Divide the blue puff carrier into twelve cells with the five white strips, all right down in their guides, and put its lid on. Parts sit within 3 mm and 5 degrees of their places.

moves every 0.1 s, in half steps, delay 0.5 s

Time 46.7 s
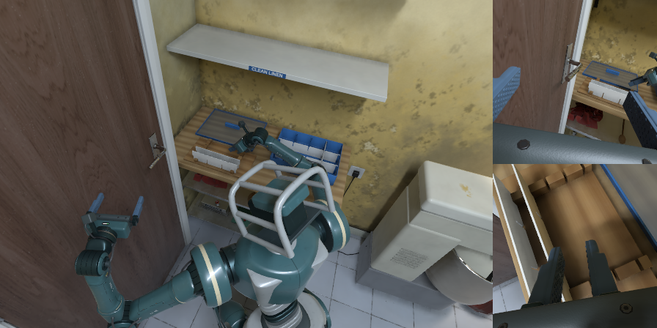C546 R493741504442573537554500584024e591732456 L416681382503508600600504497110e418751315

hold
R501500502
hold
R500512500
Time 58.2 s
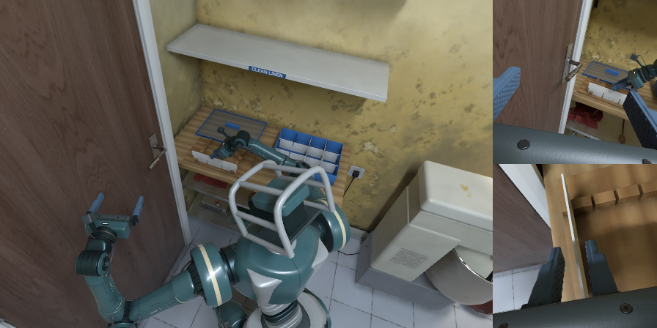C546 R473746494436573525536500593024e575731456 L416681382503508600600504497110e418751315

hold
hold
hold
hold
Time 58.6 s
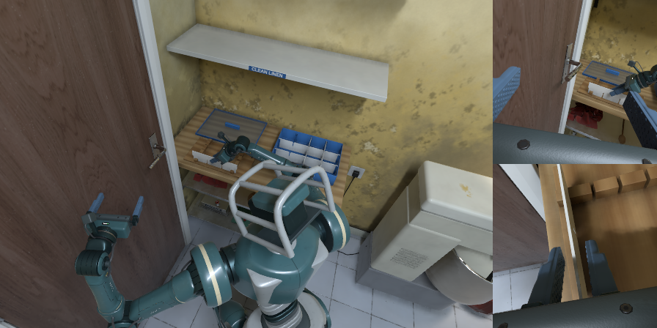C546 R473752494436572525536500593024e576734455 L416681382503508600600504497110e418751315

hold
hold
hold
R500472500
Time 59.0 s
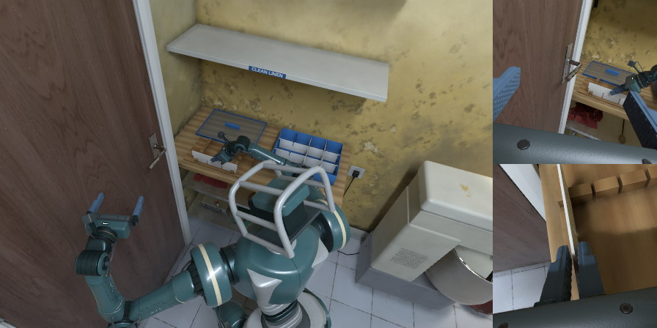C546 R473752494435572524536501593004e576734455 L416681382503508600600504497110e418751315

R500442500
R500416500
R505406501500502500500
R526416508500512500500
R551438516500522500500
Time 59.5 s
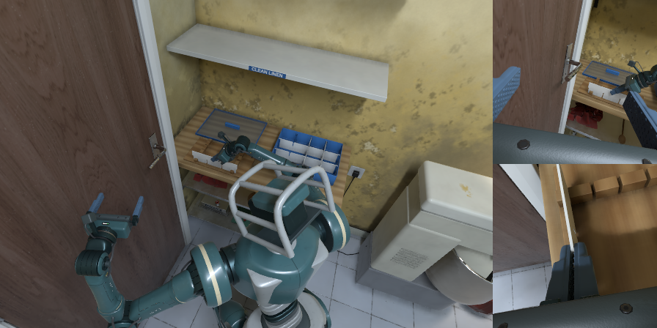C546 R473752494436573524536501593002e576734455 L416681382503508600600504497110e418751315

R571468523500532500500
R577492525500536500500
R581502524500536500500
R583504523500536500500
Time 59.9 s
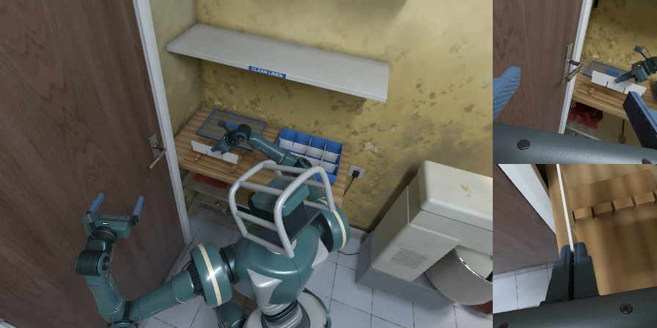C546 R474733494436572525538501593002e574725457 L416681382503508600600504497110e418751315

R581502524500536500500
R581502524498536501500
R583502523498536501500
R586502524500536500500
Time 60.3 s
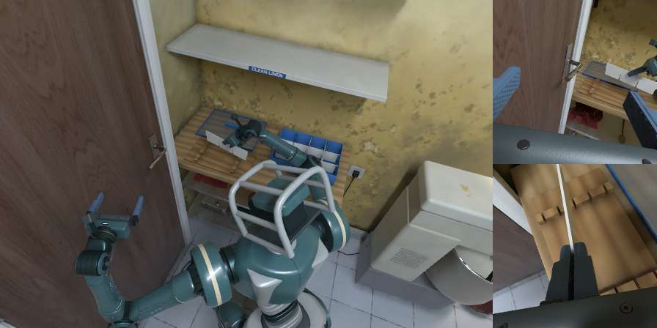C546 R490728499444572540559501581002e583722458 L416681382503508600600504497110e418751315

R584502525499536498500
R583502523499536498500
R585502522500536500500
R584502521500536500500
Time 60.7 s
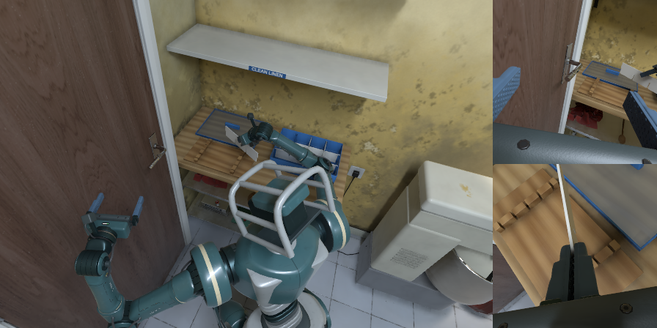C546 R508728505456572554579502562002e595723458 L416681382503508600600504497110e418751315

R586502520500538500500
R584502521499536498500
R584502521499536498500
R584500521500536500500
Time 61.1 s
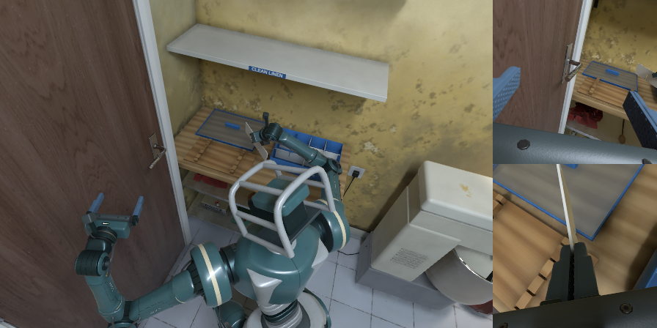C546 R527729510473573563592502538002e605723456 L416681382503508600600504497110e418751315

R583502519500536500500
R584502518502536499500
R582502517502536499500
R581504515500534500500
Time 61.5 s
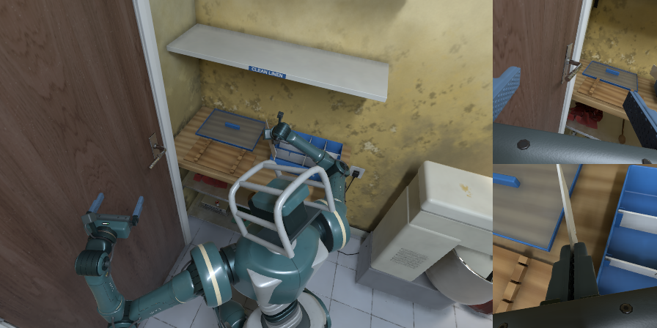C546 R546729515491573568599502511002e612722454 L416681382503508600600504497110e418751315

R558518512500526500500
R535530508499516498500
R514524504
hold
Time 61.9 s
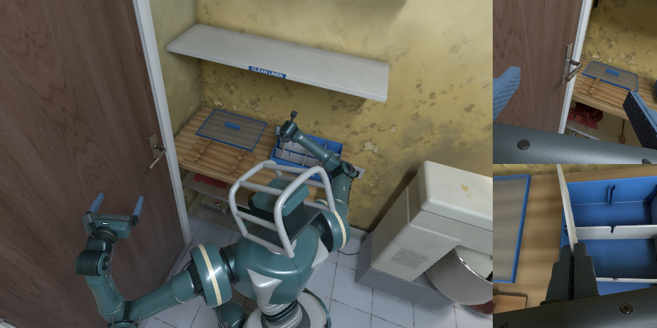C546 R564730520510573568599502483002e618722451 L416681382503508600600504497110e418751315

hold
hold
hold
hold
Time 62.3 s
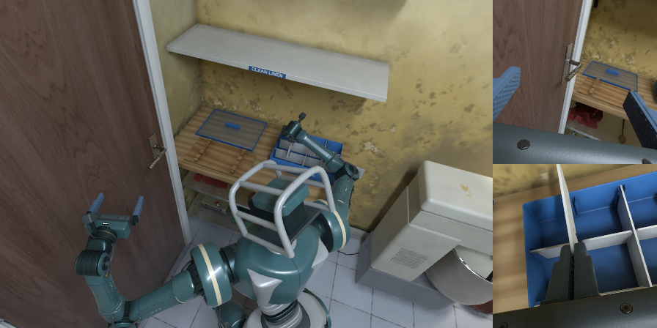C546 R575733522521573565594501467002e622722449 L416681382503508600600504497110e418751315

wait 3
R499512498
R499526498
R499532498
R500532500
R500536500
R500540500
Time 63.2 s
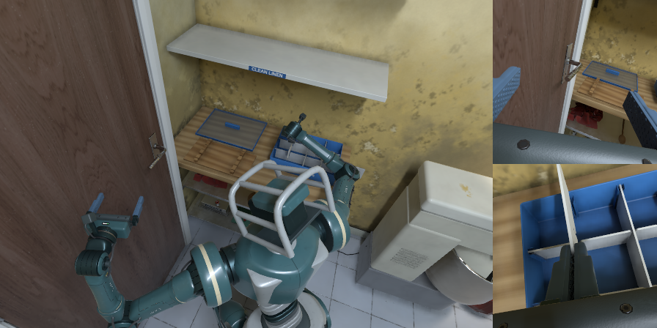C546 R575734522522573565594501467002e622723449 L416681382503508600600504497110e418751315

R497542499
R497542499
R498538501498500501500
R500534500
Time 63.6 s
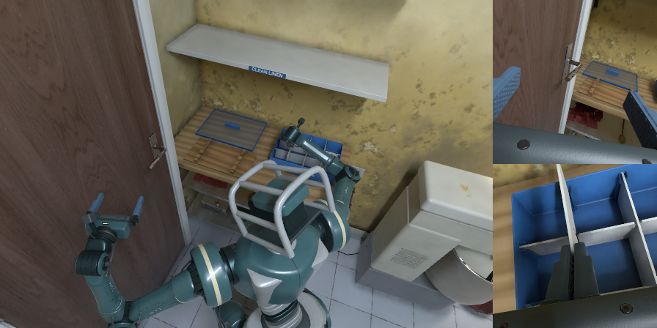C546 R575742522522573565594501467002e623725448 L416681382503508600600504497110e418751315

R500520500
hold
hold
hold
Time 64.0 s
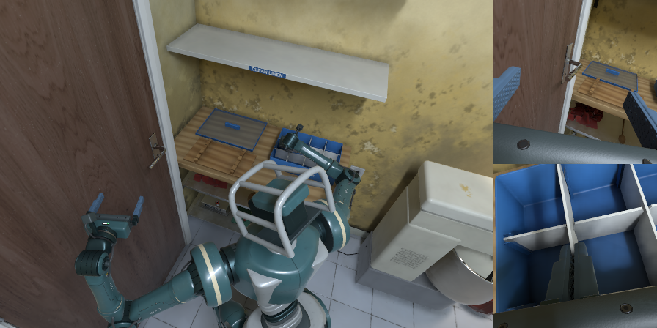C546 R575751522522573564594501466002e624728447 L416681382503508600600504497110e418751315

R500502500500500500513
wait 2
R500498500
R500494500
R500472500
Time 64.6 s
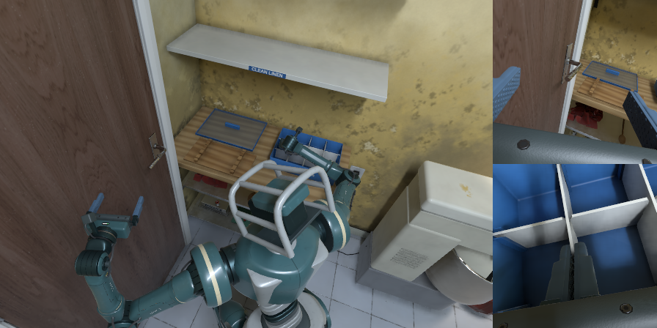C546 R575754522522573564594501466002e624729446 L416681382503508600600504497110e418751315

R502446499500498500506
R516428491500494500500
R536422482500486500516
R559440470500476500500
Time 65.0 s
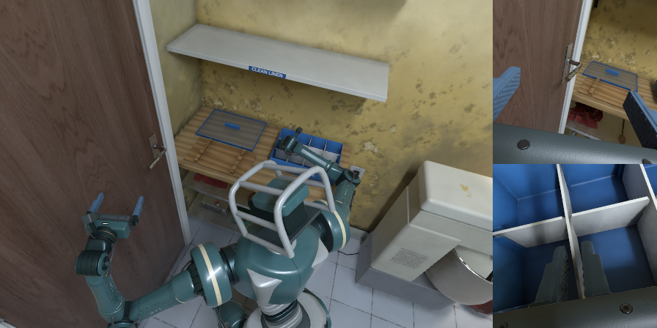C546 R575755522522573564594501466015e624730446 L416681382503508600600504497110e418751315

R576464460500468500519
R585474455500464500500
R584476453500462500519
R581478453500464500500
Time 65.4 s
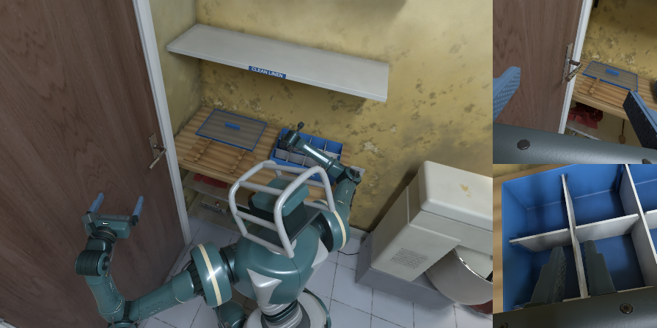C546 R576744521521573565595501468021e625726447 L416681382503508600600504497110e418751315

R579478454500466500513
R566480462500472500500
R548486472498478501500
R526492485498488501500
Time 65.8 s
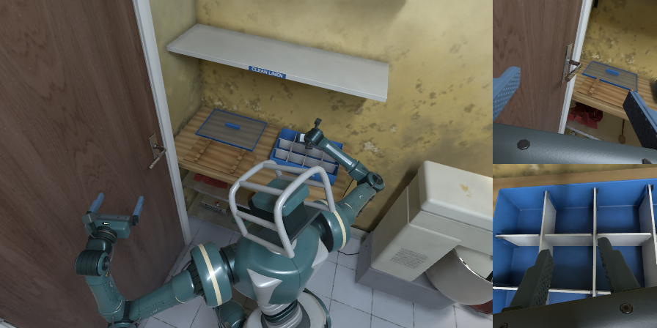C546 R592734513506573568600501490048e645717432 L416681382503508600600504497110e418751315

hold
hold
hold
B501500501
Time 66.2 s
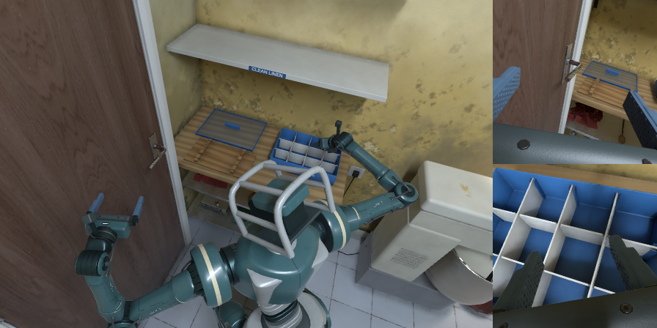C546 R607730505490572568599501513070e659702407 L416681382503507600600504497110e418751315

B505502509
B511506522
B518510538
R498500501 B525514551
